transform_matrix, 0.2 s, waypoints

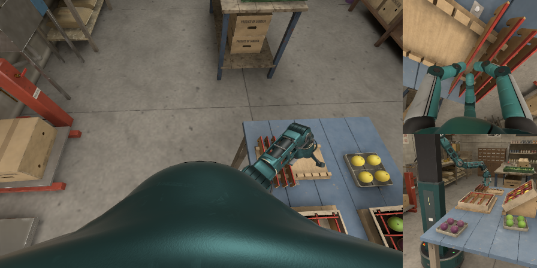R 387 -407 83, 0 0 -100, -3 100 0, 18, tips 0 -17 152, 15 9 152, -15 9 152. Base. Camera 94 -1 868, 47 -1 -88, -1 -100 0
matrix: -1.000 -0.031 0.003 0.387 -0.031 1.000 0.000 -0.407 -0.003 0.000 -1.000 0.083; gripper: 0.018; thumb: 0.000 -0.017 0.152; index: 0.015 0.009 0.152; middle: -0.015 0.009 0.152
base: 0.000 0.000 0.000

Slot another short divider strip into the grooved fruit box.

matrix: -1.000 -0.029 0.003 0.389 -0.029 1.000 0.000 -0.408 -0.003 -0.001 -1.000 0.074; gripper: 0.024; thumb: 0.000 -0.020 0.152; index: 0.018 0.010 0.152; middle: -0.018 0.011 0.152
